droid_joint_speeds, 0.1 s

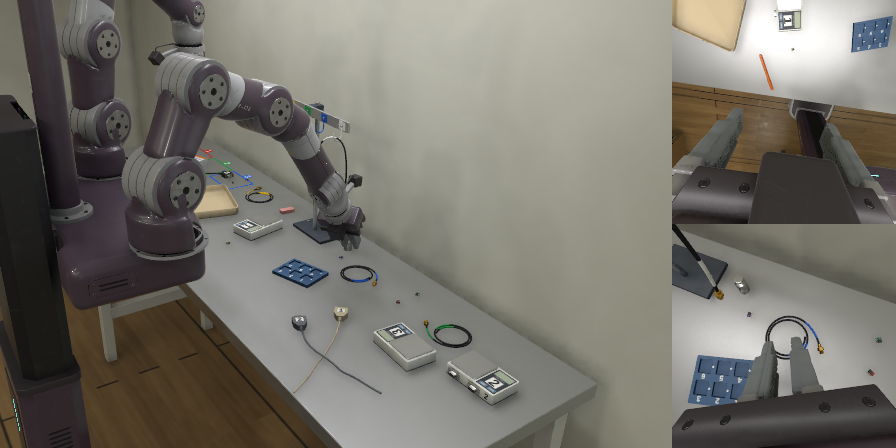R joints -16 25 75 45 96 8 68, 558 -14 110, 51 28 -81, 55 -83 6, 19. L joints 27 1 3 122 0 54 -27, 315 321 375, 0 0 -100, 0 -100 0, 94. Torso joints 842. Base. Camera -267 -1168 819, 51 75 -43, 84 -55 3

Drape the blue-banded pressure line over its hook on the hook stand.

[0.22, 0.31, 0.47, -0.84, 0.39, -0.04, 0.03, 0.80, 0.00, 0.00, 0.00, 0.00, 0.00, 0.00, 0.00, 0.00, 0.000, 0.000, 0.000, 0.00]
